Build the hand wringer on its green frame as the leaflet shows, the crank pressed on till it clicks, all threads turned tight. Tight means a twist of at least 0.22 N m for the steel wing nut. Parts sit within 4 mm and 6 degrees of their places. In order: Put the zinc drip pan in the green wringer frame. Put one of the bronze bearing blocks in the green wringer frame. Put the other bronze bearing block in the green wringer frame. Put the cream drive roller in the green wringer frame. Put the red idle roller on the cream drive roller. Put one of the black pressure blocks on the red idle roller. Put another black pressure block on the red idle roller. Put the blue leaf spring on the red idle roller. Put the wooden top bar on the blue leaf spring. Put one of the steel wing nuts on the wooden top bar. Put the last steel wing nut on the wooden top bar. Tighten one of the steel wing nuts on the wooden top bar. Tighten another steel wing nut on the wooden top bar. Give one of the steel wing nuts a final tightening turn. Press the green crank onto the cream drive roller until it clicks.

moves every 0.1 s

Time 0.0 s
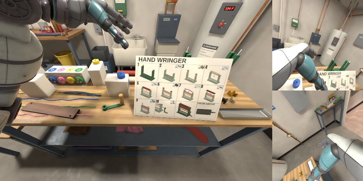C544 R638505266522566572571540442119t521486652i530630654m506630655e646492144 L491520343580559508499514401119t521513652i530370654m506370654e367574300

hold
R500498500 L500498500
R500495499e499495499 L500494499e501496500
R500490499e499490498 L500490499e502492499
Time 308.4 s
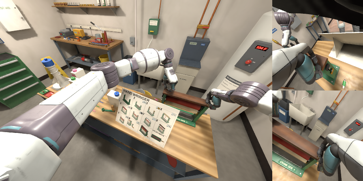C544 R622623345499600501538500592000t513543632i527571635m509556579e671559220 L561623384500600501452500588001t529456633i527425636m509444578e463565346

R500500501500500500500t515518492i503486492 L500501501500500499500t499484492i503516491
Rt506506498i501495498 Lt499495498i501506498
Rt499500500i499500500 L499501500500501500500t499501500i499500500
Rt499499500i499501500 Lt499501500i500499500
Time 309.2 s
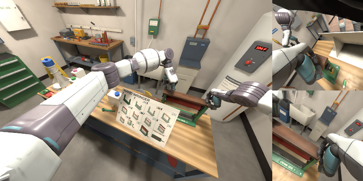C543 R623623346498600501538500593002t510541632i527572635m509556579e672559221 L562623385501600501451500587005t530459633i527423637m509444578e464566347

Rt512488502i498515500m500500507 Lt495512501i498491499m500502509
Rt515487502i498516500m500500507 Lt494510500i498492498m500502509
Rt516490501i498513500m500500507 Lt497503499i500497499m500501509
Rt516493501i499504501m500499506 Lt499498500i500501500m500500506
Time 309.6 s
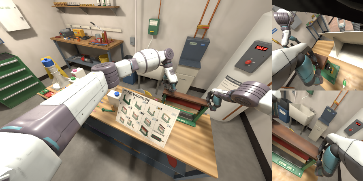C544 R624623346498600501538500593023t519528633i525588634m509555587e671558220 L561623385501600501452500587019t524470633i525414635m509446588e463566346

Rt514498500i500497501m500499505 Lt500497500m500499504
Rt507501500i501494501m500500503 Li500502500
Rt497505500m500500502 L500501501i500501500
Rt493506500 Lm500500501
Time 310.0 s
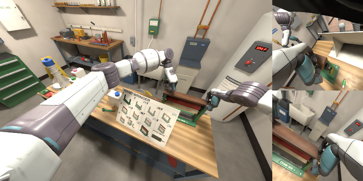C544 R623623346499600501538500592021t531528633i526584635m509554592e672559221 L562623385501600501452500587016t524467633i525416635m509446592e464566346

Rt493505500
hold
Rt496504499
Rt496504499
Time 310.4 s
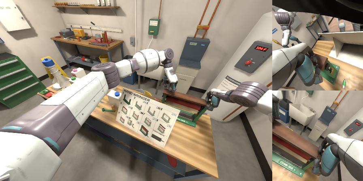C543 R623623346499600501538499592017t526531634i526584635m509554593e672559221 L562623385501600501452500588016t524467633i525416635m508446593e464566347

R502498500t496504499 L501499500
R503488500t496503499 L501488500
R503477501t496503498 L500477500
R503472500 L500473500
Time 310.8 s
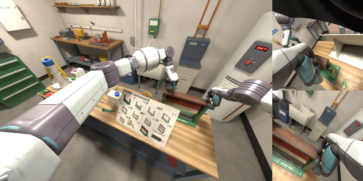C544 R622618346499600501538499592017t525532634i526584635m509554593e672558220 L562618385501600501452500588016t524467633i525416635m508446593e463563347

R503476499t496504498 L500478499
R501487500t501500500 L500489499
Rt502499501 L500496501
R500500501t502498501
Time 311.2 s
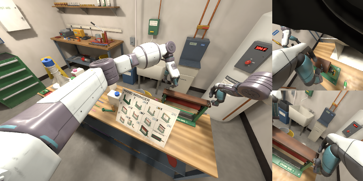C543 R623612346499600501538500592014t523534633i526584635m509554593e672557221 L562612385501600501452500588016t524467633i525416635m508446593e463561347

hold
hold
hold
R500500499 L500500499
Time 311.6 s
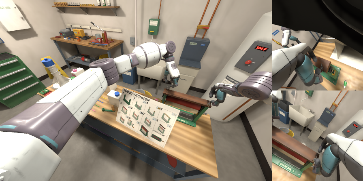C543 R623612346499600501538500592015t524533633i526584635m509554593e672556220 L562612385501600501452500588016t524467633i525416635m508446593e463561347

R500499499 L500499498
hold
hold
hold
